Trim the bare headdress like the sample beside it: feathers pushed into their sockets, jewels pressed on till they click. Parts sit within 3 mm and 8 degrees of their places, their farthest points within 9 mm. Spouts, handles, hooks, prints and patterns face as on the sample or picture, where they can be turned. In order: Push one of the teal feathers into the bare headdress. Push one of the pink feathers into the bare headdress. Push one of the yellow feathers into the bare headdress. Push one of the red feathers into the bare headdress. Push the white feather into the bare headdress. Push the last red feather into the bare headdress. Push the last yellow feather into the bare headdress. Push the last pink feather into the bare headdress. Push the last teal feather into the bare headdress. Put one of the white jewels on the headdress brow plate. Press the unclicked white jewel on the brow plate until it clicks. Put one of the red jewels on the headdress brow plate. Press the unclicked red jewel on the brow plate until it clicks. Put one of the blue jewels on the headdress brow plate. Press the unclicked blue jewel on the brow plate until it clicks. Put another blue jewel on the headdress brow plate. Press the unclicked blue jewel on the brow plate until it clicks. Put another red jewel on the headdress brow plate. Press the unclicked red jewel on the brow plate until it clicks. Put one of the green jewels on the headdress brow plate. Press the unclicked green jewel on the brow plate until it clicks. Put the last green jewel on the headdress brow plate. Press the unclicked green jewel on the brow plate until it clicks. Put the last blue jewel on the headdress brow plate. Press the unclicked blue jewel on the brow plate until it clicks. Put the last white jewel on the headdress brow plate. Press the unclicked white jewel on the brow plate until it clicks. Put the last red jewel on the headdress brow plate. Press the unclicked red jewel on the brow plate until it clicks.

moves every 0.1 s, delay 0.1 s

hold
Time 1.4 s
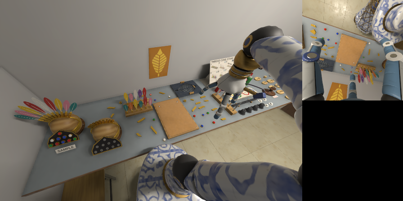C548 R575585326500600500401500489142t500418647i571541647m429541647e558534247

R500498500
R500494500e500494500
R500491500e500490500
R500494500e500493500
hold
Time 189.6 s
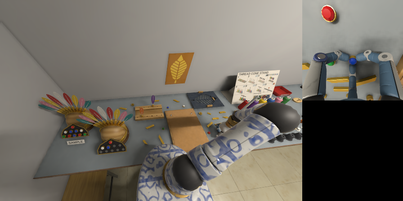C548 R634690334500600500409500541018t500483633i515509632m485509633e598566294

Rt500503497i494497496m506497496
Rt500505496i491495494m509495494e494498509
Re487496519
Ri493496496e485496522
Rm507496496e484498523
Re484499523
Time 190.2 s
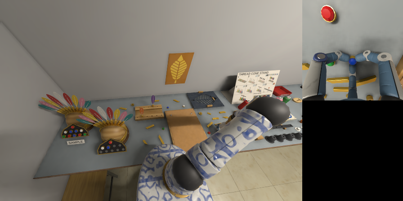C548 R634691334500600500409500541016t500484631i514508631m486508631e594565300

Re485500521
R500498501
R499495500
R497488499
R494480500e488486497
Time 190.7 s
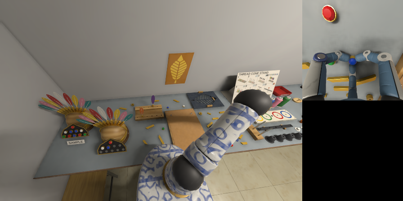C548 R634690334500600500409500541016t500484631i514508631m486508631e588565308

R486473499e481479495
R476467498e475472492
R467465497e469468489
R461465497e466468486
R458467497e464470484
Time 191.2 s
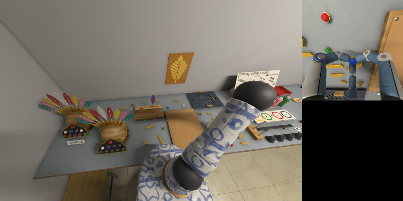C548 R624674333501600500409500541016t500484631i514508631m486508631e577551304

R457470497e464474483
R455473499500500501500e465477481
R452475500e466479480
R451478500
R451480500
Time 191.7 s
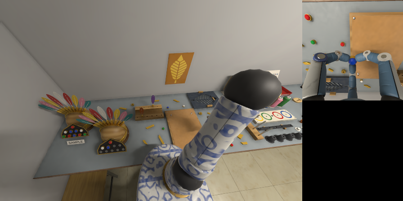C548 R599658332501600501409500541016t500484631i514508631m486508631e556537293

R449481501
R449483501
R448485501
R448486502
R447487502
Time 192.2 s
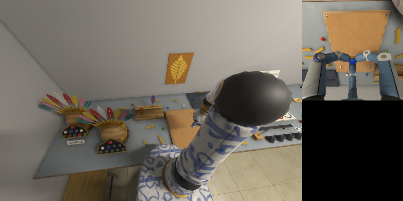C548 R571648332501600500409501541016t500484631i514508631m486508631e542530279

R447489501
R446490500
R446491500
R447493499
R447495498
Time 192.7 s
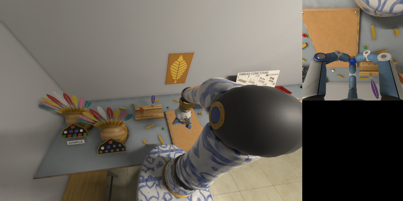C548 R542642332501600500409501541016t500484631i514508631m486508631e535528268

R445497496
R445498494501500502500
R446499492503500502500
R446501490505500502500
R447503487507500502500
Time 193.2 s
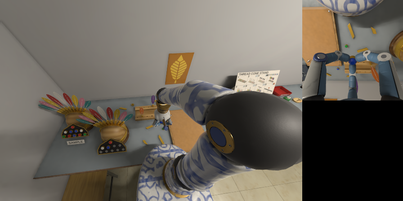C548 R513640329501600502409500541016t500484631i514508631m486508631e532528265

R448504485509499502500
R450506483511499503500
R452507482513500503500
R456508480515500503500
R458510479517500503500
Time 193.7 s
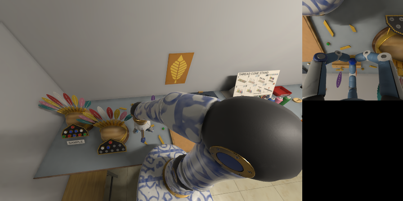C548 R486643321499598521409491540016t500484631i514508631m486508631e529529264

R460512478517500503500
R461513478516499503500
R460516477517500504500
R459519476518500504500
R459523474518500504500
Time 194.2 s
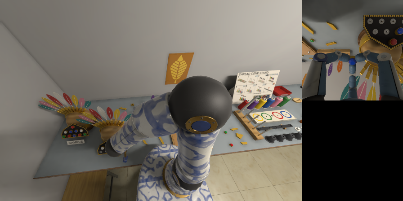C548 R464650310496586551409476534016t500484631i514508631m486508631e516532281

R461526473518500504500
R465526477517500503500
R471524482514500502500t500504498m507495495
R481518490510500502500
R491510498505500501500
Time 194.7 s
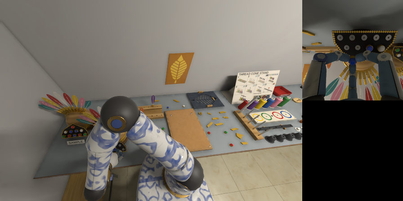C548 R444663297493565575410463523016t500484631i514508631m486508631e478555287

R497504502502500501500
hold
hold
hold
hold
R500503504
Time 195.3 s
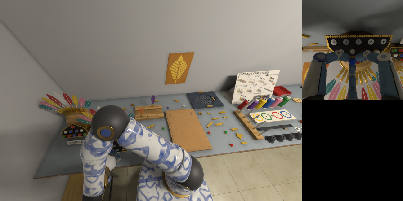C548 R441665297491561579411460521016t500484632i514508631m486507631e473559285

R499506509
R499509514
R499510515
R499508512
R499506509
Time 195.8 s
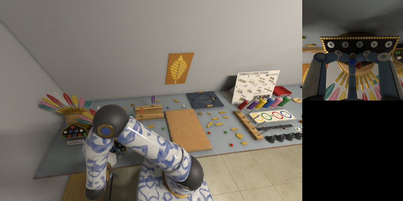C548 R441669302492561579411460522016t500484632i514508631m486507631e472561288

R500504505
R500502503
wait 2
Rt500502499i496498498m504498498
Rt500500501i499500500m501500500
Rt500499500i501500500m499500500
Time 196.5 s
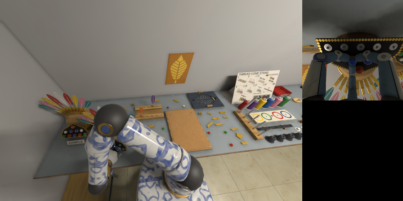C548 R440671305492561578411460521016t500483632i514508631m486507631e471563289

Rt500498500i501501500m499501500
Rt500498500i502501500m498501500
R500500500t500497500i502501500
Ri502501500m498501500
hold
Rt500499500
Rt500499500
hold
Rt500501500
R501498499t500501500
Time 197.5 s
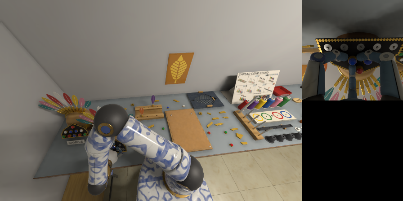C548 R440671305492561578411460522024t500479631i517509631m482509632e471563289

R501496496
R501495493t500499500
R501494492t500499501i501501501m500501501
R501495494t500499501m499501501
R500498497
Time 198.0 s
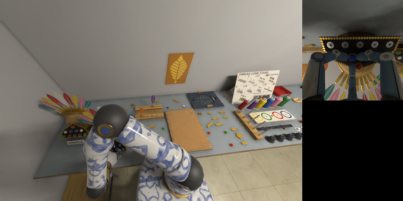C548 R441669302491561578411460521025t500479632i518510632m482510632e472561288

hold
R500500500
hold
Rt500505500i496498500m504498500
hold
Rt500505500i496498500m504498500
Rt500504500i496498500m504498500
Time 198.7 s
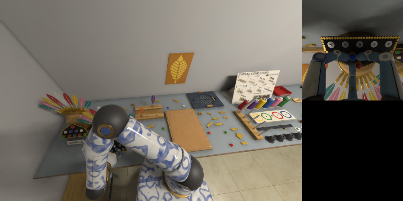C548 R441669301492561578411460521020t500483632i516509632m484509633e472561287

Rt500503500i496498500m504498500
Rt500502499i496498498m504498498
Rt500510493i485492489m515492489
Rt500501499i497498498m503498498
Rt500507496i491494494m510494494
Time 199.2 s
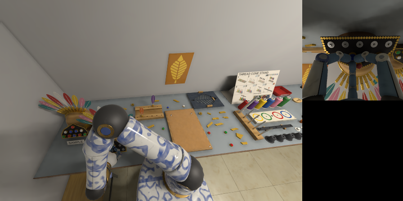C548 R441669301492561578411460521004t500489630i508505629m492505630e472561287

Rt500497504i505503504m496503505
R500501502t500497503
R500503504i504503503
R500505505
R500507508t500499501m498502502e498506508
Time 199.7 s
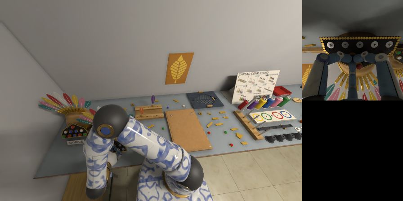C548 R441669302491561579411460521006t500488632i510505631m491505631e472561288

R499508511i502501502m498502502
R499510514m497502503
R499510514m498502503
Rt500501500i499498501m502499501
R499507510
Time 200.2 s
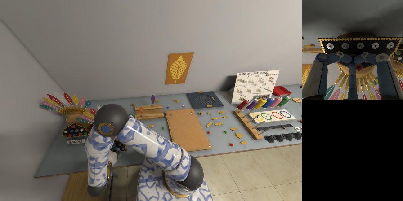C548 R440670304491561579411460521007t500488630i509507629m491506629e471563291

R499502504t500501501
R500500501
hold
R500501503
hold
hold
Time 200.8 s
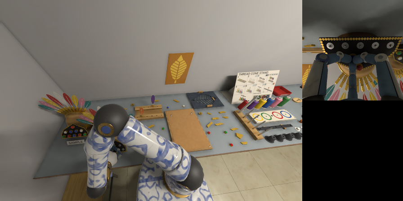C548 R441670303491561578411460521004t500488631i508505629m492505629e471562289

R500498499i501500501m499500501
R501493494t500495501i506503502m495503502
R505482488497500499500t500489502i511506503m489506503
R509469485494500499500t500488502i512507502m488507502
R514459489491500499500
R519453494488500498500
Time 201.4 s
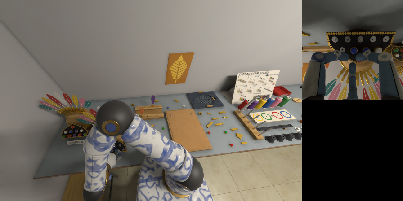C548 R443662298492565576410462523023t500479632i517510632m483509632e478554287

R525452502486501498500
R529454509484501498500
R534461516483500497500
R538470521483500496500
R539478527483501497500
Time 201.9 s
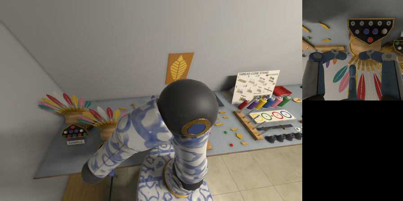C548 R457638299494583555409473532033t500476633i521512632m479512632e519530273

R539483532484501499500
R542487535484500499500
R545491532484499498500
R548492530484500498500
R549493526485500497500
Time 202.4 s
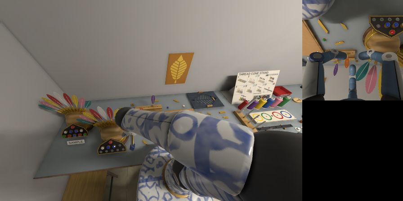C548 R480630315497597526409486539033t500476633i521512632m479512632e535529252

R551494523487500497500
R552494521489500497500
R553495518492500497500
R555498515494500497500
R556501513
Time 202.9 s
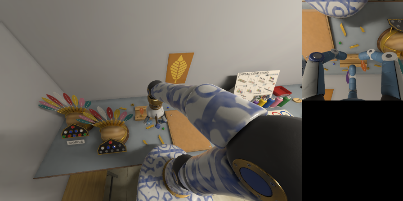C548 R507626327498600503409497540033t500476633i521512632m479512632e536529257

R555503512
R555506510
R554510509
R554513507
R553515506
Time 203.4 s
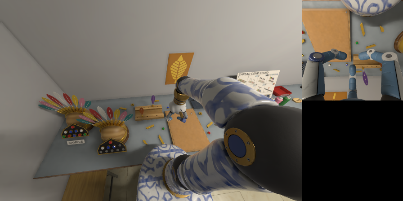C548 R537629333498600501409498541033t500476633i521512632m479512632e537528261

R554517504
R553518502499500498500
R553520500
R552522498
R551522496
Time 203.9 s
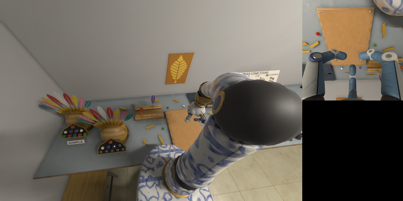C548 R566638335498600500409499541033t500476633i521512632m479512632e538529274

R551523494
R551524491
R549524489
R548524488
R548525487
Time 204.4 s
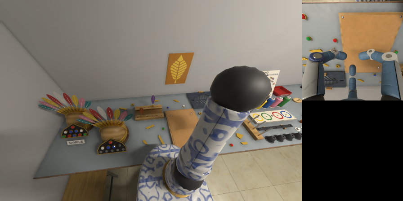C548 R594651331499600501409499541033t500476633i521512632m479512632e547534292

R548525485
R546524483
R545524482
R546525481
R546525481
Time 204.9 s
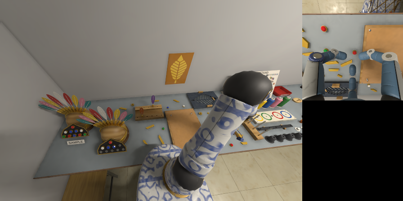C548 R620664323499600500409499541033t500476633i521512632m479512632e566544302

R544525480
R539524482e532525503
R533523485e527525502
R522519490e520518500
R510514495e511511500
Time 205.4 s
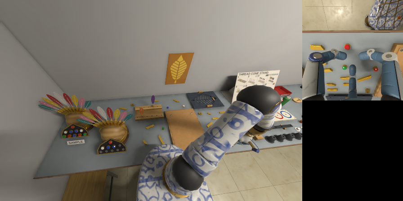C548 R643677313499600501409499541033t500476633i521512632m479512632e585558303

R503507499e505505500
R501502500e501501500
Re500499500
hold
hold
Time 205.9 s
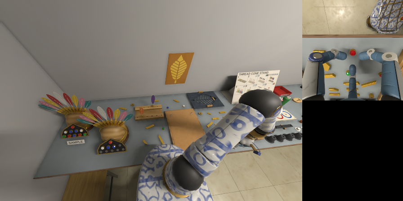C548 R646681312500600501409500541033t500476633i521512632m479512632e588561303

R499504500
R500509500
R500515500
R500519500
R500517500
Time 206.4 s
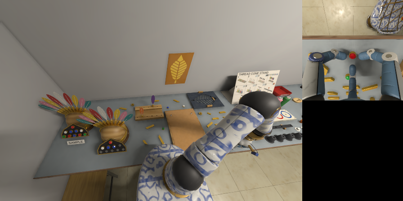C548 R646686312500600501409499541033t500476633i521512632m479512632e590563304

R500512500
R500508500
R500504500
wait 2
R499501500t500505501i497498501m504498501
hold
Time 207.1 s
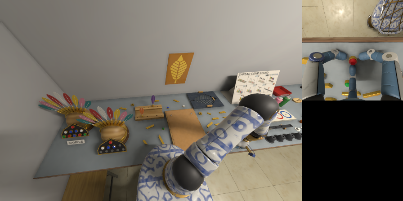C548 R646691312500600501409500541032t500476632i521512632m479512632e593567304

Rt500505500i496498500m504498500
Rt500503500i496498500m504497500
R500501500t500503500i496498500m504497500
Rt500503500i496498500m504498500
Rt500503500i496498500m504498500
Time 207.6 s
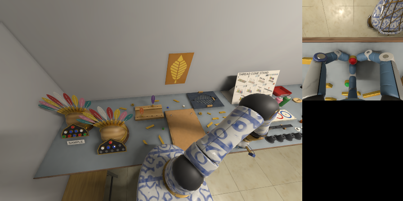C548 R646691312500600501409500541020t500483632i516510632m485509632e593566304

Rt500500499i498499499m502499499
R499501500t500502497i495497496m505497496
R499499500t500505496i492495494m508495494
R499496500
R498489501i493496496
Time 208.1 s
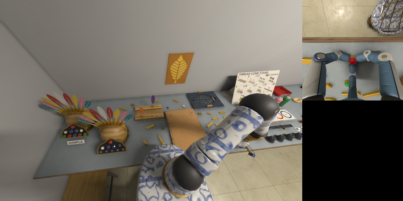C548 R646690312500600501409500541016t500484631i514508631m486507631e592566304

R494482503
R485477507
R475476511
R465477515
R458478518
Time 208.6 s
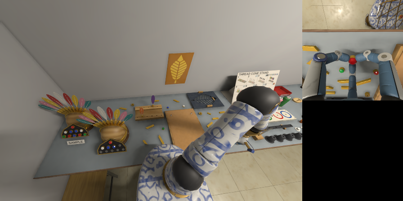C548 R637679315500600501409500541016t500484631i514508631m487507631e585558304

R455479519
R454480519e462480503
R454483518
R453485519
R452487518
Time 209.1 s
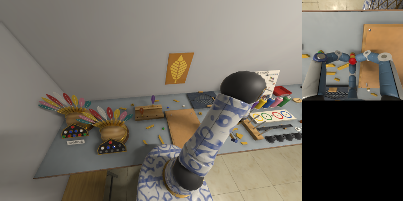C548 R612668326501600501409500541016t500484631i514508631m487507631e564545304

R451488517
R450489516
R450489516
R450490514
R450491512
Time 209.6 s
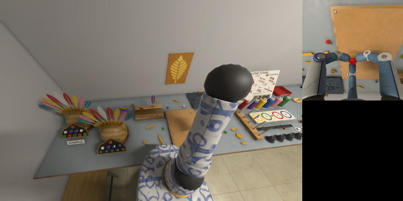C548 R584662335501600500409501541016t500484631i514508631m487507631e547537300

R450491511
R449492510
R449493507
R448494504
R448494502
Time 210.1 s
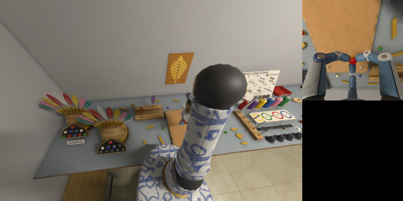C548 R556658340501600500409501541016t500484631i514508631m487507631e536533292

R447494501
R448496498
R448497495
R449497493
R448498491
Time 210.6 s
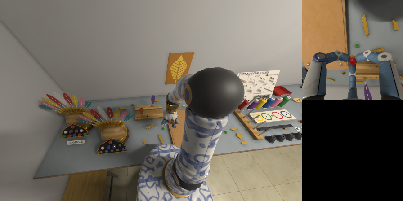C548 R527655338501600500409501541016t500484631i514508631m487507631e529531285

R448499488501500502500
R449500486502500502500
R451500483504500502500
R451501481506500502500
R451502479507500502500
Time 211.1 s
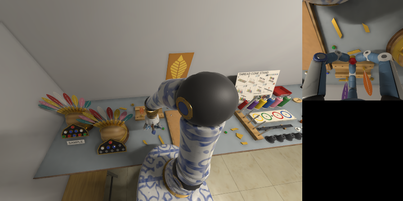C548 R499655330500600505409498541016t500484631i514508631m487507631e524531281

R452503478508500502500
R453504477511500502500e483501487
R454504475513500502500
R455505472515500503500
R458506472516500503500
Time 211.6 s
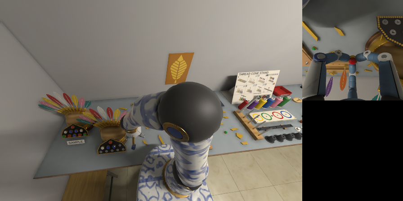C548 R473657318499597526409488539016t500484631i514508631m487507631e515531274

R457507471517500503500
R457508471518500503500
R457511470518500503500
R458514470517500504500
R458516469517500503500
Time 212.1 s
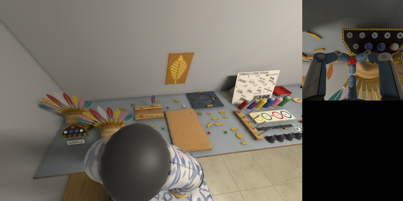C548 R449662303495583556409473532016t500484631i514508631m487507631e495538259

R460516470517500503500e461536464
R464516474516500503500e466537472
R470516481513500502500i493495496m507497496e471534481
R481512490508500501500e481524490
R490508498504500501500
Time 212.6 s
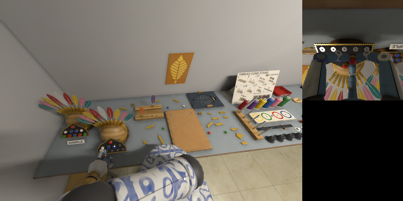C548 R430670291493563577410462523016t500484631i515508631m487507631e475557242

hold
hold
R500500500
R500500500500499500500
hold
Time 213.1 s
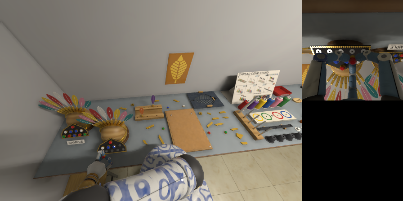C548 R428672291492561579411461522016t500484631i515508631m487507631e472561240

hold
R501502504
R500506509
R500509514
R499510516
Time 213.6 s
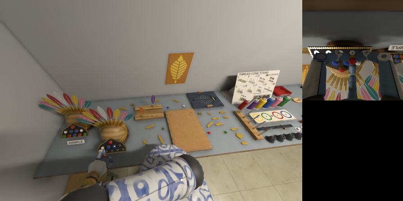C548 R428673293492561579411461521016t500484631i515508631m487507631e471562241

R500509513
R500506509
R500503505
R500502503
Ri492496495m506496496
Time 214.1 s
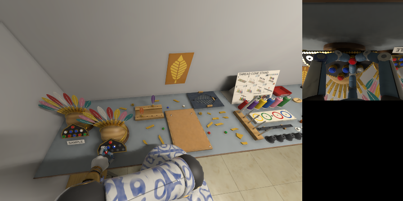C548 R428677299492561579411461521016t500484631i515508632m487507631e468565242

hold
hold
Rt500502499i496498498m503498498
R500500500t500501500i500499500m501500500
Rt500499500i501500500m499501500
Rt500498500i501501500m499501500
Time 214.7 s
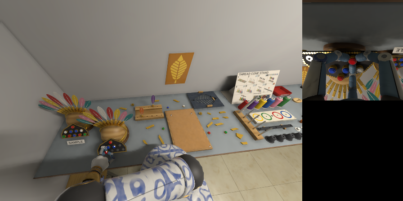C548 R428677299492561579411461521017t500483632i515508632m486508632e468565242

Rt500497500i502501500m498501500
Ri502501500m498501500
hold
Rm498501500
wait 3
R500501499
hold
